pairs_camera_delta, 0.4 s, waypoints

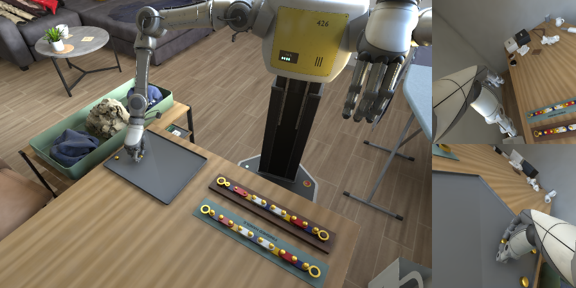R -326 55 1157, 1 71 70, -23 69 -69, 2, tips 18 39 122, 18 67 123, 7 47 72, -11 45 63. L 254 -94 488, 1 71 71, 37 -66 65, 104, tips 9 10 133, 25 -112 135, 6 -113 135, -11 -113 131. Base. Camera 863, -1 -71 -71

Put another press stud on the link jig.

R: position x=+0 y=-4 z=-1 rotation rx=+0.1 ry=-0.4 rz=-0.4 grip=-2 thumb thumb_x=+0 thumb_y=+6 thumb_z=-2 index index_x=+1 index_y=-6 index_z=-2 middle middle_x=+0 middle_y=+1 middle_z=-3 ring ring_x=+0 ring_y=+1 ring_z=-2 | L: position x=+0 y=+0 z=+0 rotation rx=+0.0 ry=+0.0 rz=+0.0 | base forward=+0 left=+0 turn_left=+0.0
